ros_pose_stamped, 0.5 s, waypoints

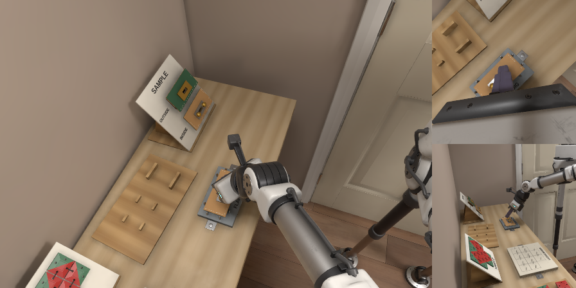R 626 -10 47, 43 -39 -82, -66 -75 1, 0. Camera 521 345 715, 19 -55 -81, -97 -24 -6
pose: {position: {x: 0.6259, y: -0.0095, z: 0.0474}, orientation: {x: 0.892, y: -0.333, z: 0.283, w: 0.111}}
gripper: {position: 0.0000}

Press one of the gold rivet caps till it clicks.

pose: {position: {x: 0.6259, y: -0.0096, z: 0.0374}, orientation: {x: 0.895, y: -0.333, z: 0.277, w: 0.111}}
